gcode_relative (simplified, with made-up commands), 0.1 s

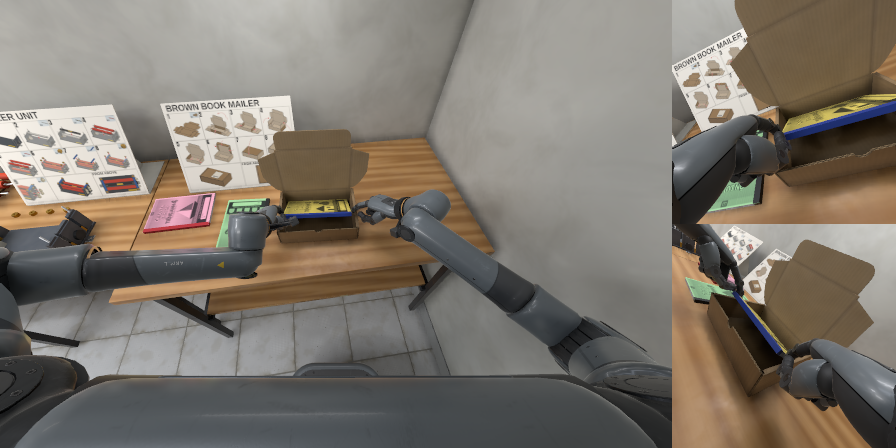R 549 -103 64, 6 21 -98, 79 59 17, 0, tips 35 78 95, 29 110 121, 6 40 65, -13 37 60. L 516 159 73, 9 -21 -97, -94 -33 -2, 0, tips 35 -78 94, 29 -109 121, 6 -40 65, -13 -37 59. Base. Head 0 54. Camera 123 0 647, 59 0 -81, 0 -100 0

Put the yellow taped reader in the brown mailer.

T1 G91 G1 X0.3 Y-1.9 Z-0.3
T2 G91 G1 X0.8 Y1.8 Z0.0
